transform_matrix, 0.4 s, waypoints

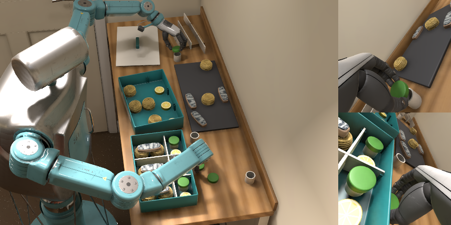R 559 43 15, 0 0 -100, 9 100 0, 36, tips 15 23 124, 21 73 125, 4 73 125. L 394 648 71, 24 -5 -97, -95 21 -24, 35, tips 15 -22 124, 21 -72 125, 4 -72 125. Base. Camera 603 -1042 1386, -10 69 -71, 99 14 0
right matrix: -0.996 0.087 -0.001 0.559 0.087 0.996 -0.001 0.043 0.001 -0.001 -1.000 0.015; gripper: 0.036; thumb: 0.015 0.023 0.124; index: 0.021 0.073 0.125; middle: 0.004 0.073 0.125
left matrix: -0.212 -0.948 0.236 0.394 -0.977 0.205 -0.052 0.648 0.001 -0.241 -0.970 0.071; gripper: 0.035; thumb: 0.015 -0.022 0.124; index: 0.021 -0.072 0.125; middle: 0.004 -0.072 0.125
base: 0.000 0.000 0.000

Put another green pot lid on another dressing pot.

right matrix: -0.996 0.086 0.009 0.547 0.086 0.992 0.093 0.087 -0.001 0.093 -0.996 0.045; gripper: 0.021; thumb: 0.015 0.027 0.124; index: 0.021 0.070 0.124; middle: 0.004 0.072 0.124
left matrix: -0.214 -0.947 0.239 0.395 -0.977 0.208 -0.051 0.648 -0.002 -0.245 -0.970 0.071; gripper: 0.020; thumb: 0.016 -0.027 0.124; index: 0.021 -0.068 0.125; middle: 0.004 -0.069 0.124
